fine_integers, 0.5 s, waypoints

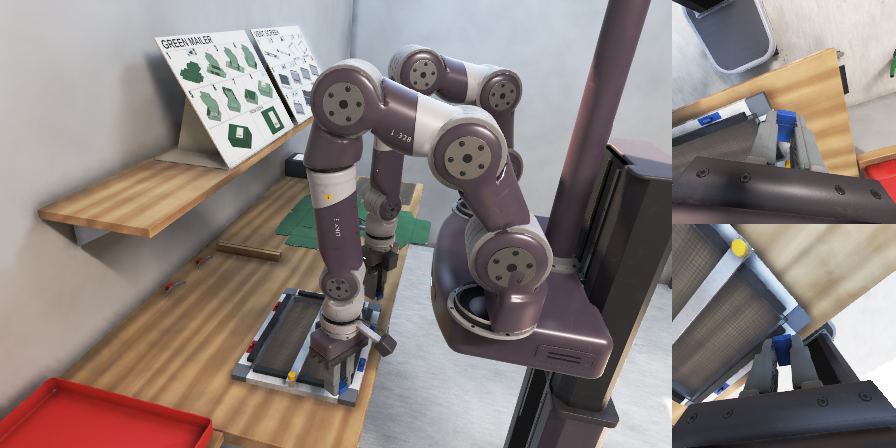R 276 -98 81, 0 0 -100, -53 -85 0, 20. L 290 201 77, -1 0 -100, 53 85 -1, 20. Base. Camera 171 786 681, 20 -88 -44, -97 -24 4
27612,-9811,8059,30202,-8571,89,1984,29013,20121,7702,-8690,-30138,63,1984,0,0,0

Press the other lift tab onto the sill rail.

25469,-4220,5995,31499,-581,28,26,28785,20098,7710,-8709,-30169,60,0,8,19,-2
